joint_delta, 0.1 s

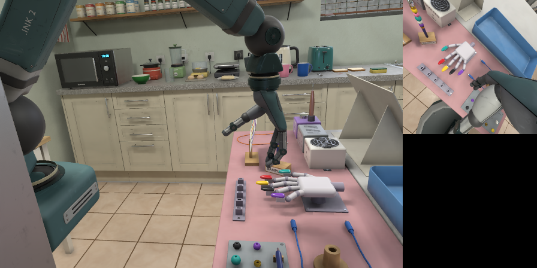R joints 68 24 103 53 23, 256 -408 209, 1 60 -80, -2 -80 -60, 96, tips 15 -12 123, 21 106 124, 4 106 126. Torso joints 650. Base. Camera -358 -402 452, 93 15 -32, 14 -99 -7

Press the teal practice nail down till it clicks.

done
